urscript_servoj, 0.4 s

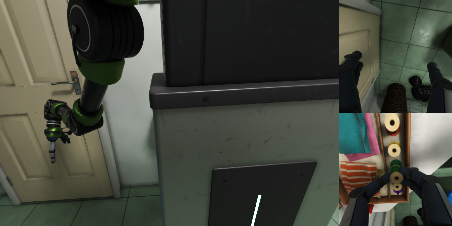R joints -21 20 110 -13 -91 -164, 573 -57 860, 0 0 -100, -100 0 0, 16, tips 0 -17 145, 12 16 147, -12 17 146. L joints 47 36 56 -28 -112 -48, 448 677 703, 11 10 -99, -99 -3 -12, 126, tips 0 75 145, 12 -74 147, -12 -74 147. Torso joints 494. Base. Camera -313 116 1200, 92 -5 -39, -7 -100 -4
servoj([-0.3669, 0.3426, 1.9203, -0.2308, -1.5941, -2.8580]) # right
rq_move(222) # right
set_thumb([0.000, -0.017, 0.145]) # right
set_index([0.012, 0.016, 0.147]) # right
set_middle([-0.012, 0.017, 0.146]) # right
servoj([0.8134, 0.6361, 0.9785, -0.4935, -1.9494, -0.8442]) # left
rq_move(0) # left
set_thumb([0.000, 0.075, 0.145]) # left
set_index([0.012, -0.074, 0.147]) # left
set_middle([-0.012, -0.074, 0.147]) # left
set_torso([0.494])
set_base([0.000, 0.000, 0.0000])

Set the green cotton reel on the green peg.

servoj([-0.3674, 0.3247, 1.9041, -0.2309, -1.5613, -2.8501]) # right
rq_move(252) # right
set_thumb([0.000, -0.006, 0.141]) # right
set_index([0.012, 0.005, 0.143]) # right
set_middle([-0.012, 0.007, 0.143]) # right
set_base([0.000, 0.000, 0.0002])
